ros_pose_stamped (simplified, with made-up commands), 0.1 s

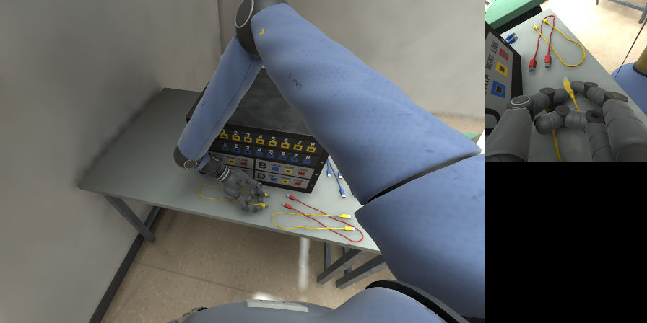R 541 -129 815, -33 -68 -65, -69 65 -33, 0, tips 0 -9 170, 15 17 177, -15 -25 119. Base. Head -7 49. Camera 134 -12 1563, 64 -8 -76, -13 -99 0
pose: {position: {x: 0.5412, y: -0.1293, z: 0.8146}, orientation: {x: 0.299, y: -0.858, z: 0.294, w: 0.296}}
gripper: {position: 0.0000}
thumb: {thumb_x: 0.0000, thumb_y: -0.0087, thumb_z: 0.1697}
index: {index_x: 0.0152, index_y: 0.0170, index_z: 0.1766}
middle: {middle_x: -0.0152, middle_y: -0.0251, middle_z: 0.1190}
base: {forward: 0.0000, left: 0.0000, turn_left: 0.000}
head: {pan: -0.126, tilt: 0.862}

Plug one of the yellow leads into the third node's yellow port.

pose: {position: {x: 0.5401, y: -0.1290, z: 0.8131}, orientation: {x: 0.300, y: -0.858, z: 0.293, w: 0.296}}
thumb: {thumb_x: 0.0000, thumb_y: 0.0089, thumb_z: 0.1589}
index: {index_x: 0.0152, index_y: -0.0011, index_z: 0.1692}
middle: {middle_x: -0.0152, middle_y: -0.0252, middle_z: 0.1187}
base: {forward: -0.0003, left: -0.0001, turn_left: 0.000}
